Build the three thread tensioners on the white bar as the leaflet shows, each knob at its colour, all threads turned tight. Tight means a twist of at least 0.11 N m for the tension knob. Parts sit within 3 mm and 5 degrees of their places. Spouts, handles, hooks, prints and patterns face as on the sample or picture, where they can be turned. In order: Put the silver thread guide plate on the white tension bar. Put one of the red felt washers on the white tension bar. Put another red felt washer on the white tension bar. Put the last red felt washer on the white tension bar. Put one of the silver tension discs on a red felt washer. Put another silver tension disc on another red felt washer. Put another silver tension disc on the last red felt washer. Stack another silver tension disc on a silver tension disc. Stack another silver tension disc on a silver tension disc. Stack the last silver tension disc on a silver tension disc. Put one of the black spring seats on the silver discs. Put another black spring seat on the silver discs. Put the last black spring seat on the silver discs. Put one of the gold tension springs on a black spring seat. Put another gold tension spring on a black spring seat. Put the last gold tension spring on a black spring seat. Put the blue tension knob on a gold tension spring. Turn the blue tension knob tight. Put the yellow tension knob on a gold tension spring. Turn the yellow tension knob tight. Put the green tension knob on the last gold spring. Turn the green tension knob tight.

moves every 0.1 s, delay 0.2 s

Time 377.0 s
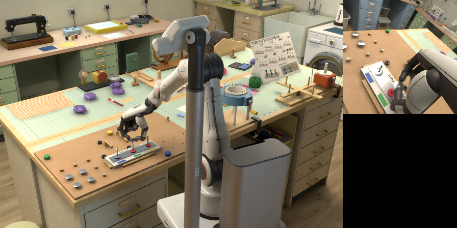C527 R452734652495599488407500537011t524543655i525587657m509564589r486561579l469559572e528615574

R501502500
R501504500
R501506500
R502508499
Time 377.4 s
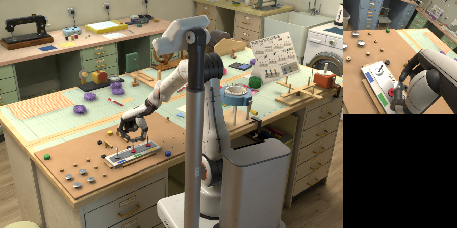C527 R452734652495599488407500537011t524543655i525587657m509564589r486561579l469559572e528616574

R502514499
R501520499
R501521499
R501522499
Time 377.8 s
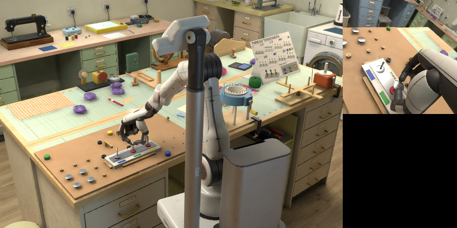C527 R453740652495599488407500537011t524543655i525587656m509564589r486561579l469559572e527616576

R501514500
R501506499
R501501499
hold
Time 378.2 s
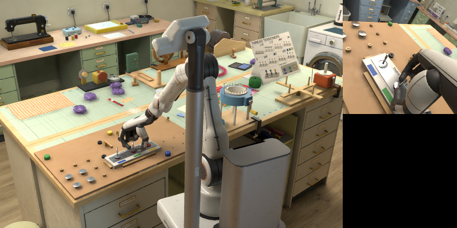C527 R453747652495599488407500537011t525543654i525587657m509564589r486561579l469559572e525618581

hold
Rt500505498i501495498
R501497499t500500499i500499500
R501494499t500499500i500501500
R500489499t500498500i500502499
R497480497t500497500i500503499
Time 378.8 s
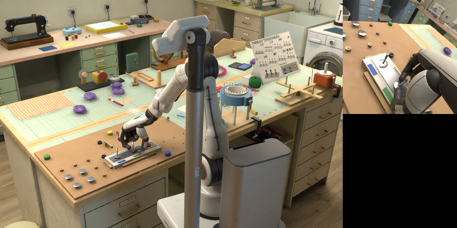C527 R453747652495599488407500537011t525543654i525587657m509564589r486561579l469559572e525618581

R493472494t500496500i500505500m500499502r500499501l500499501
R484471488500499500500i499505500m500499508r500498506l501498505
R474474481t499499500m500499508r500498505l500498505
R465482474500498499500m500500509r500498509l501498508
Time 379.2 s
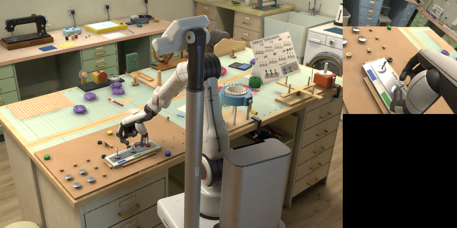C527 R451740651495599488407500537016t525540654i525591656m509563589r486561580l469559572e527616576

R460488470500497500500m500500508r500500505l500499505
R459498469m500500507r499501505l500501504
R457504469500498501500t500500501r500500503l501500502
R457510469500498501500l501500502
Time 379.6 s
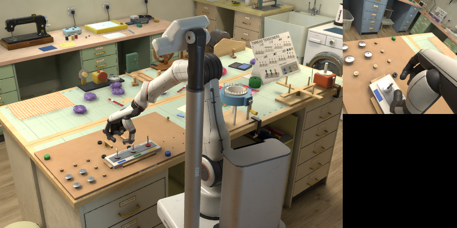C527 R437732641496599488406501535018t524539654i524594656m509562601r486558589l469556581e526615570

R458514470499498501500r500499502
R459517469499498501500r500499502l501499502
R460518470500498501500
R467518475
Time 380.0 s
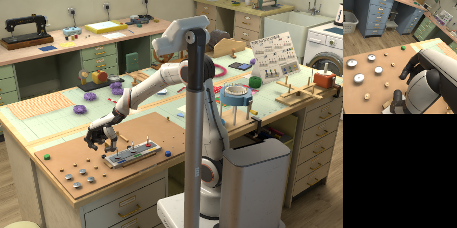C527 R418735628497599488405501532018t524539655i524594656m509562605r486558592l469556583e519617571

R473519480500499502500
R485516488
R493512494
R498505498
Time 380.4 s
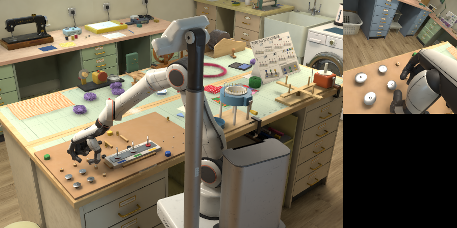C527 R403744617498599488404502529018t524539655i524594656m509562605r486557594l470555585e509620573

hold
hold
hold
hold
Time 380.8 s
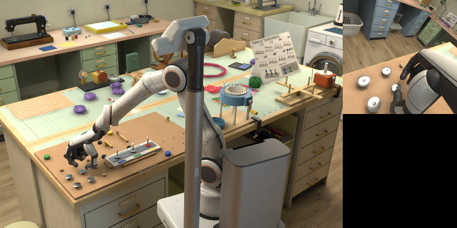C527 R400747615497599488404501529018t524539655i524594656m509562605r486557594l470555585e506621574

R501503500
R501506501
R502510501
R502510500
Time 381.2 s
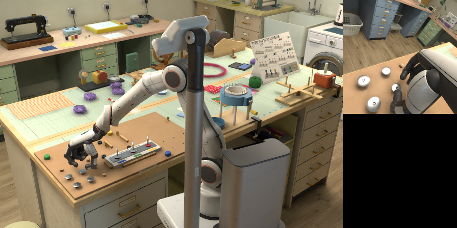C527 R400748615496599488404500529018t524539655i524594656m509562605r486557594l470555585e506621574

R501508499
R501504499
hold
hold
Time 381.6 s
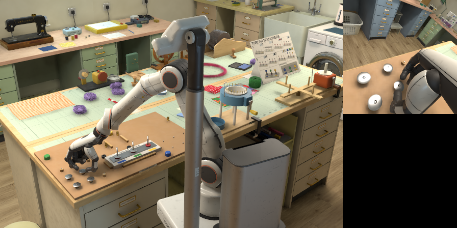C527 R400752615497599488404500529018t524539655i524594656m509562605r486557594l470555585e504622575

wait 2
Rt500503500i500497500
Rt500505500i500495500
hold
Ri500495500
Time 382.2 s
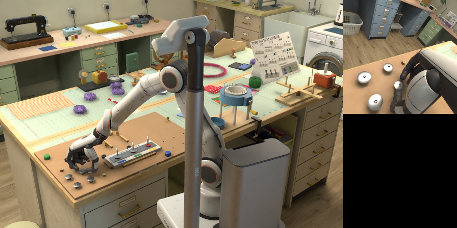C527 R400752615497599488404500529017t524540655i524594656m509562605r486557594l470555585e504623575

Rt500501500i500495500
R501499500t500498500i500498500
Rt501501498i501497498r500500499l500500499
Rm500500497r500500496l500501497
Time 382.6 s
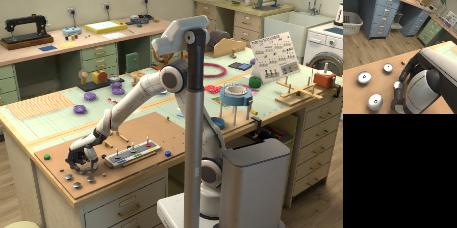C527 R400752615497599488404500529011t524543655i525589657m509562605r486557594l470555585e504623575

Rt501504498i501495498m500500495l501500496
R501495499t500505499r500500496l501501496
R502491500t500506499i501494499m500500495r500501496l500501497
R504482501i501494497m500500496r500501496l500501497
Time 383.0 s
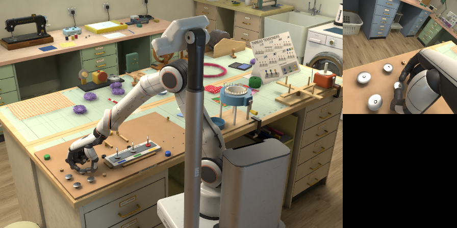C527 R400752615497599488404500529011t525543654i525587656m509562602r486557590l470556582e504623575

R507474504t500508497i501493497m500500496r500501497l500501497
R516469511i501492497m500500497r499501497l500501497
R525471517t501509497i501492497m500501497r499501497
R534477523500501500500t501510496i501491496m500501497r499501497l500501498
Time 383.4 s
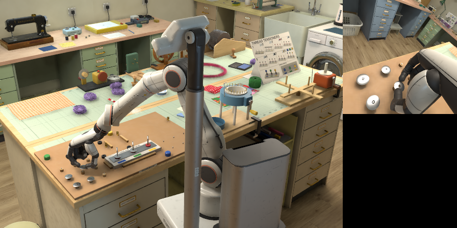C527 R401745616496599488404500529011t524543655i525587657m509562596r486558586l470557577e508620573

R539481528500502499500
R542484530t501511495i502490495m500500497r500502498l501501498
R542485530500501499500
R544488531500501499500r500501498l500501498
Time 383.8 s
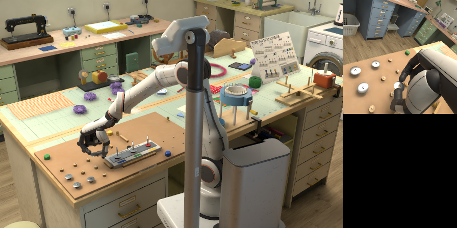C527 R415735626496599488405499531011t524543655i525587657m509563592r485559582l469558575e518617571

R544491530500501499500
R543495530499502499500
R544498532m500501499r500501499
R545499533500501499500
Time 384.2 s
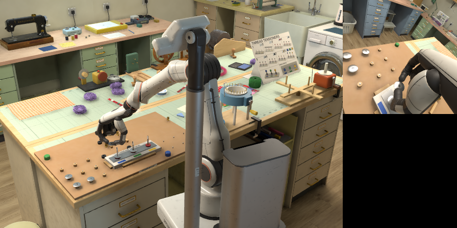C527 R432730639495599488406499533011t524543655i525587657m509563590r486561580l469560573e525615570

R544500532500501499500
R544500531500502499500
R543502530
R538505527
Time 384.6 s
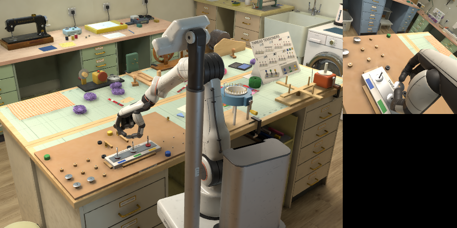C527 R451729653495599488406499535012t524543655i525587657m509564589r486561580l469560572e529615573

R529509520500501499500
R518511512
R509509506
R503505502
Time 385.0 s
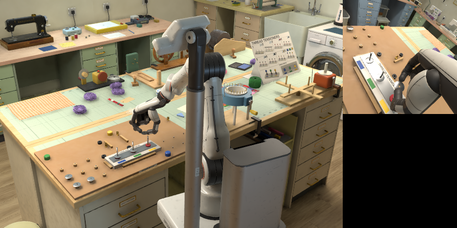C527 R467731664494599488407499537012t524543655i525587657m509564589r486561580l469560572e531616578

R501501500
R501499499501500499500
hold
hold
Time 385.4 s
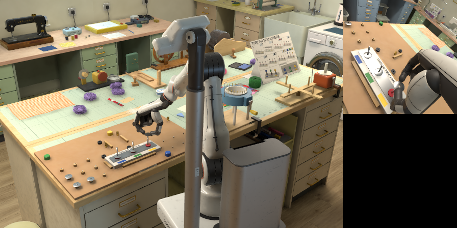C527 R469734666495599488407500537012t524543655i525587657m509564589r486561580l469560572e531617581

R501501499
R500502499
R500503499
R501505499
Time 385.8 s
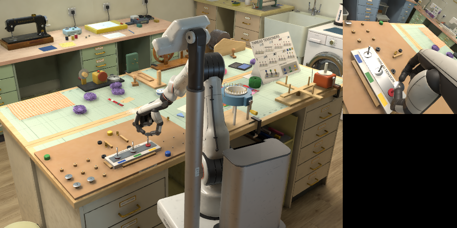C527 R469734666496599488407500537012t524543655i525587657m509564589r486561580l469560572e531617580

R501511499
R501517499
R501522500
R501524499
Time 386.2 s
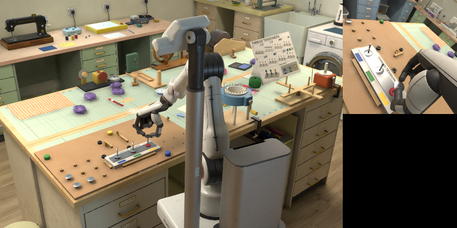C527 R469737665496599488407500537012t524543655i525587657m509564589r486561580l469560572e530618582

R501519499
R501510499
hold
hold
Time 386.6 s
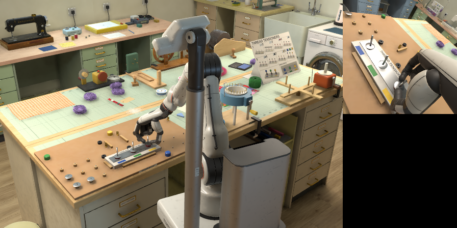C527 R469747665496599488407501537011t525543655i525587657m509564589r486561580l469560572e529620587

hold
Rt501509497i501492497
R501498499t500503499i500497499
R501494499t500499500i500501500
